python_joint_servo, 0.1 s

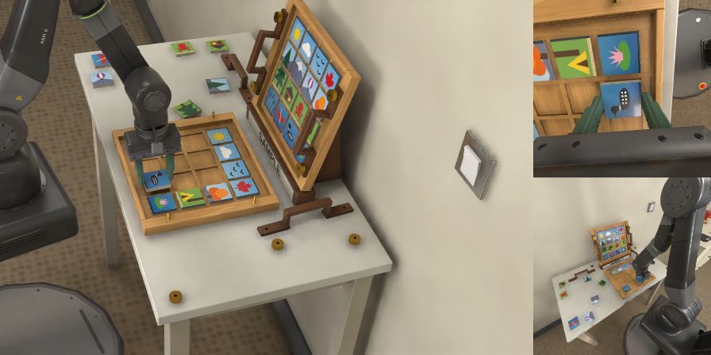R joints 9 32 123 -6 23 98, 352 -118 862, 3 -4 -100, -98 20 -4, 53. Torso joints 455. Base. Camera -175 -1270 2019, 43 60 -67, 85 -52 8
arm.servo_j([0.149, 0.554, 2.147, -0.098, 0.405, 1.714])
arm.gripper.move(0.053)
torso.move(0.455)
base.move(0.000, 0.000, 0.000)

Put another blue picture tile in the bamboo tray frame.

arm.servo_j([0.149, 0.571, 2.148, -0.102, 0.387, 1.718])
arm.gripper.move(0.043)
